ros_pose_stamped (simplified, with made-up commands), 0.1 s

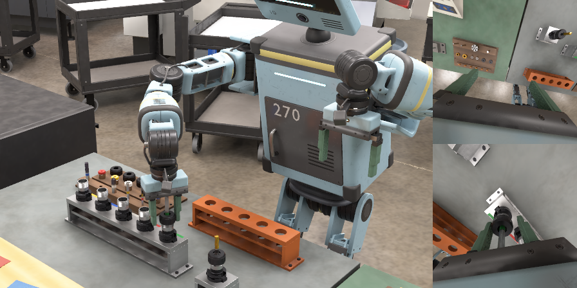R 569 -89 147, -1 0 -100, 88 -47 0, 52. L 456 357 402, 0 0 -100, 0 -100 0, 110. Base. Camera 1644 998 1021, -70 -59 -40, -65 76 0
right_pose: {position: {x: 0.5687, y: -0.0885, z: 0.1470}, orientation: {x: -0.857, y: -0.516, z: 0.003, w: 0.000}}
right_gripper: {position: 0.0515}
left_pose: {position: {x: 0.4564, y: 0.3567, z: 0.4018}, orientation: {x: 1.000, y: 0.001, z: 0.000, w: 0.000}}
left_gripper: {position: 0.1100}
base: {forward: 0.0000, left: 0.0000, turn_left: 0.000}

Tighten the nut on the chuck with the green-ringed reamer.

right_pose: {position: {x: 0.5828, y: -0.0752, z: 0.1456}, orientation: {x: -0.857, y: -0.516, z: 0.002, w: 0.000}}
right_gripper: {position: 0.0508}
left_pose: {position: {x: 0.4570, y: 0.3566, z: 0.4013}, orientation: {x: 1.000, y: 0.000, z: 0.000, w: 0.000}}
base: {forward: 0.0001, left: 0.0000, turn_left: 0.000}
